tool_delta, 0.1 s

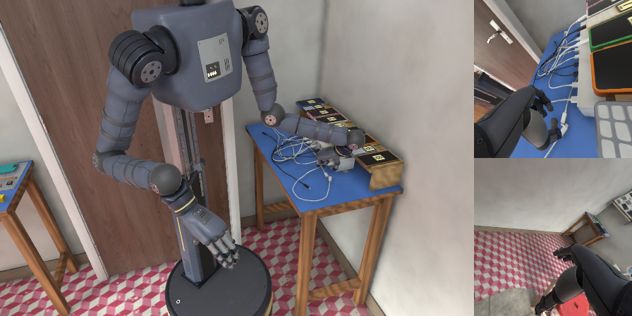R -88 621 548, 0 100 0, 88 0 -48, 96, tips 15 -12 123, 21 106 124, 4 106 125, -13 107 122, -28 104 102. L 340 785 1106, 5 100 8, 74 1 -67, 6, tips 18 -32 107, 18 -62 108, 6 -43 74, -10 -40 66, -21 -39 60. Base. Camera 830, -3 54 84, 100 5 0

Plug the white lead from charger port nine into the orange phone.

R500500500t500500500i500500500m500500500r500500500l500500500 L490511499502495482499t500500500i500500500m500500500r500500500l501500500
